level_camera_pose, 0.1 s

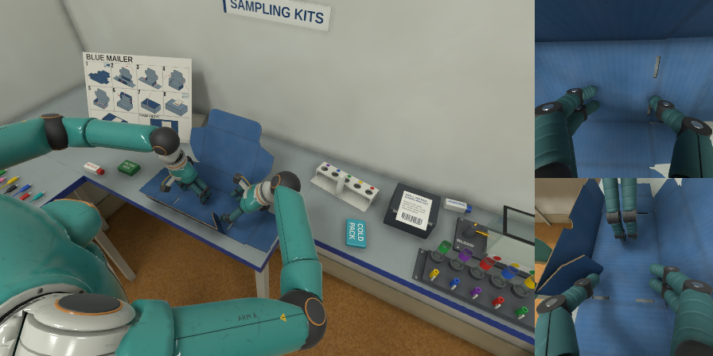R -119 686 539, -66 69 28, 39 0 92, 69, tips 0 -43 146, 12 43 147, -12 43 147. L -241 704 610, 10 99 12, -84 2 54, 71, tips 0 44 146, 12 -44 146, -12 -42 146. Base. Camera 724, -1 72 69, 100 1 0
R470672385434569528539500592069t500500500i500500500m500500500 L440676402510599512416502554071t500500500i500500500m500500500 B500500500

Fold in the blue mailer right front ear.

R465673386432570524534500594069 L439678402510599511416502554069t500499500i500502501
